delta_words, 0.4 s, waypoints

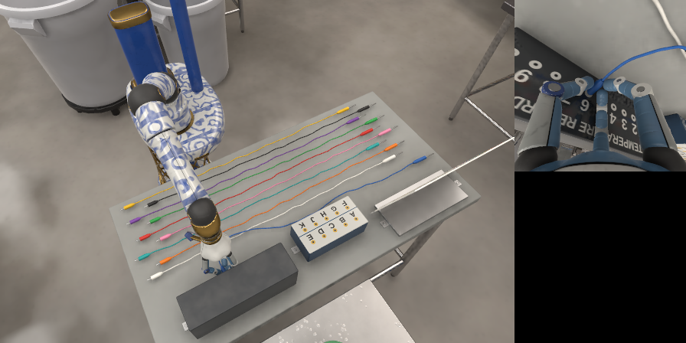R -137 1069 380, 13 96 -25, 82 3 57, 13, tips 0 -19 146, 11 7 144, -7 8 143. Base. Camera 2007, -3 83 56, 100 4 0

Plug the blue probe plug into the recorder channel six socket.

R down 3 tipnear 6 tipright 4 open 1t500502500i499500500m496501501 B500500500
